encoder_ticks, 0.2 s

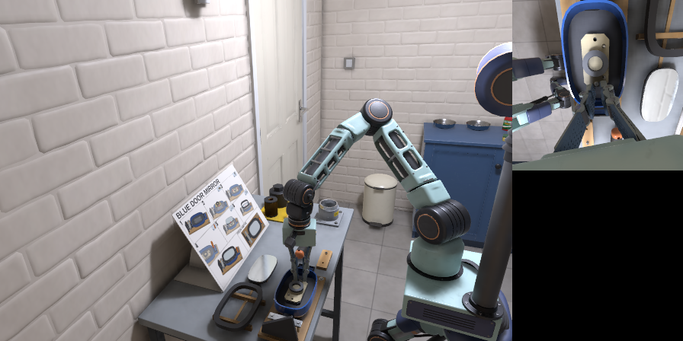R joints 40 46 79 121 128 -61 -38, 396 145 870, -1 1 -100, 96 27 -1, 13. Torso joints 277. Base. Camera 107 967 1601, 42 -82 -40, -90 -43 -6
2498,2566,2951,3429,3501,1350,1613,13,277,0,0,2048

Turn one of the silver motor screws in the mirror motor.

2490,2547,2936,3430,3516,1363,1679,7,277,0,0,2048
